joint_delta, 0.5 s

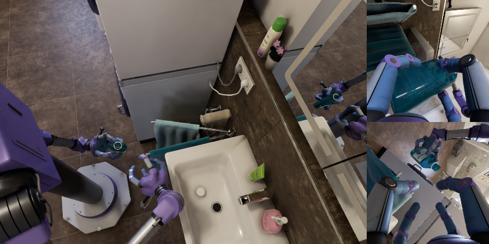R joints -14 42 111 128 -98 -39, 383 -201 890, -4 85 -52, 21 51 83, 64, tips 0 -42 178, 42 0 179, 0 42 178, -42 0 179. L joints -14 -6 42 -78 109 -163, 320 14 694, 66 -63 41, 17 65 74, 62, tips 0 41 177, 39 4 177, -2 -41 178, -39 -8 177. Camera 333 -483 1958, 28 31 -91, 84 -54 7

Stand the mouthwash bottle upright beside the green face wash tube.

R353300346590612341589t500453500i548500500m500548500r452500500 L499500502501499501485t498472486i462476477m523540476r536529478
